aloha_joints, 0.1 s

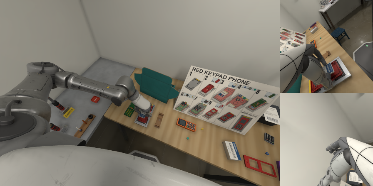R joints -55 94 85 139 -136 83 -21, 459 -491 1326, 97 3 -23, 2 -100 -3, 104, tips 9 -10 133, 25 112 135, 7 113 135, -11 113 131. L joints 49 56 -80 134 64 -46 -12, 392 73 851, -1 1 -100, 15 99 0, 14, tips 16 -31 122, 17 -74 124, 7 -47 72, -11 -45 64. Torso joints 761. Base. Head 15 54. Camera 124 18 1450, 57 15 -81, 26 -97 0
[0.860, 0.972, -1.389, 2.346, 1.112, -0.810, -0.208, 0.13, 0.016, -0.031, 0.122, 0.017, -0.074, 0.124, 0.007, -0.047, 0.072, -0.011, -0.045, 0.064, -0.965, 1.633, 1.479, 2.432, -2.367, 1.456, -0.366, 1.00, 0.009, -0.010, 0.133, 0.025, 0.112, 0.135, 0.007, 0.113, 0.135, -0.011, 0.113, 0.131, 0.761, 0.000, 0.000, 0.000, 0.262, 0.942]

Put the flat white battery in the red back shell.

[0.816, 0.940, -1.405, 2.314, 1.048, -0.798, -0.202, 0.00, 0.017, -0.035, 0.121, 0.018, -0.071, 0.123, 0.007, -0.048, 0.072, -0.011, -0.044, 0.064, -0.966, 1.633, 1.478, 2.433, -2.368, 1.456, -0.365, 1.00, 0.009, -0.010, 0.133, 0.025, 0.112, 0.135, 0.007, 0.113, 0.135, -0.011, 0.113, 0.131, 0.761, 0.000, 0.000, 0.000, 0.260, 0.942]
